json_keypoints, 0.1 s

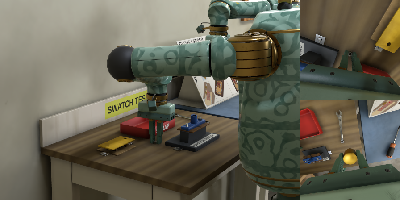R 405 -287 1061, 1 1 -100, 0 -100 -1, 37. L 440 59 873, 0 1 -100, 98 18 1, 12. Base. Camera -387 1345 1387, 54 -81 -24, -83 -56 1
{"right": {"points": [404.7, -287.7, 1181.5, 405.4, -258.4, 1061.7, 405.5, -315.6, 1061.3]}, "left": {"points": [439.7, 58.1, 993.5, 456.0, 61.9, 873.6, 424.6, 56.2, 873.4]}, "base": [0.0, 0.0, 0.000]}

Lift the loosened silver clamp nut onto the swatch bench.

{"right": {"points": [404.8, -287.7, 1182.2, 405.5, -260.9, 1062.4, 405.5, -312.9, 1062.1]}, "left": {"points": [439.1, 58.7, 993.0, 461.1, 63.6, 873.1, 417.9, 55.7, 872.9]}, "base": [-0.1, 0.0, 0.000]}
